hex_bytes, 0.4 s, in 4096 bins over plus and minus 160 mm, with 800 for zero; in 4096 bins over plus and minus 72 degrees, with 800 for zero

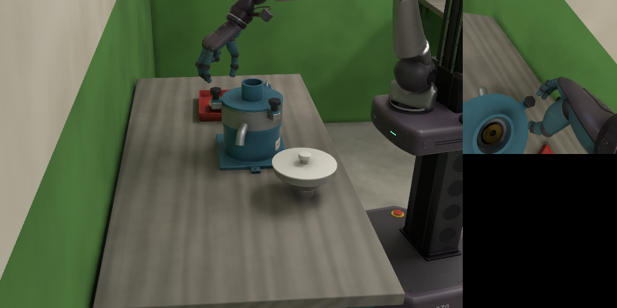R -32 558 1472, 0 100 0, -89 0 -46, 57, tips 15 11 124, 23 83 125, 7 83 125, -10 40 66, -21 39 60. Base. Camera 784, 0 48 88, 100 0 0

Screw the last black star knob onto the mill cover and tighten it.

59E40891E80780683E679800800800800800800800800800800800800800800800800800800
